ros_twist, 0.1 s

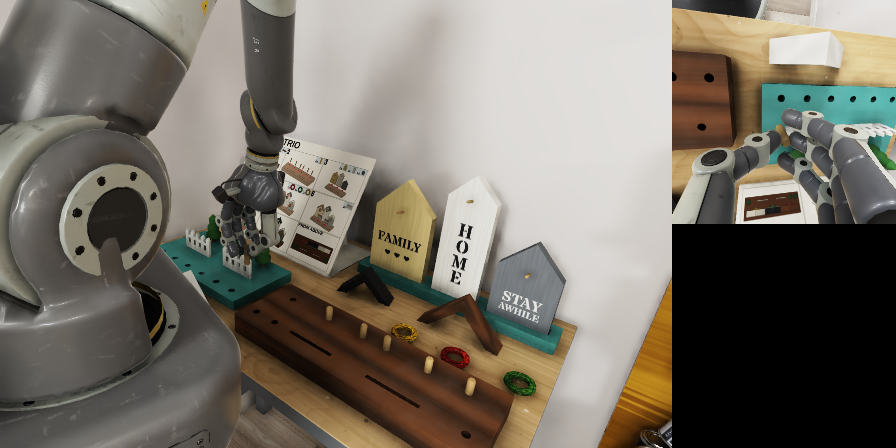R 399 381 119, -5 18 -98, -24 95 19, 8, tips 0 -15 174, 30 6 176, 0 16 178, -30 3 176. Base. Camera 41 -315 492, 60 71 -38, 78 -62 8

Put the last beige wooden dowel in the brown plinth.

twist: {linear: {x: 0.079, y: -0.217, z: -0.013}, angular: {x: 0.00, y: 0.00, z: 0.00}}
gripper: {position: 0.000}
thumb: {thumb_x: 0.000, thumb_y: 0.000, thumb_z: 0.000}
index: {index_x: 0.000, index_y: 0.000, index_z: 0.000}
middle: {middle_x: 0.000, middle_y: 0.000, middle_z: 0.000}
ring: {ring_x: 0.000, ring_y: 0.000, ring_z: 0.000}
cmd_vel: {linear: {x: 0.000, y: 0.000}, angular: {z: 0.00}}
